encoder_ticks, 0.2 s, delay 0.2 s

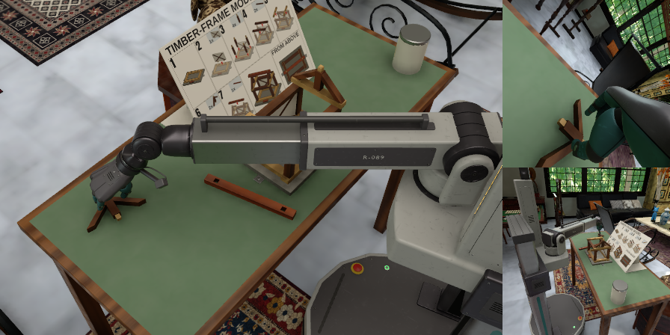R joints -24 87 216 12 -50 -47, 769 340 63, 26 -16 -95, 49 87 -1, 28, tips 15 15 122, 15 80 123, 6 36 87, -8 32 78, -18 32 70. Torso joints 697. Base. Camera 113 916 1188, 27 -57 -78, -90 -43 0
1775,3042,216,2181,1482,1511,28,15,15,122,15,80,123,6,36,87,-8,32,78,-18,32,70,697,0,0,2048

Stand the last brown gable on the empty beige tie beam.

1775,3032,215,2183,1494,1508,25,15,20,122,15,80,123,6,36,87,-8,31,78,-18,33,70,697,0,0,2048
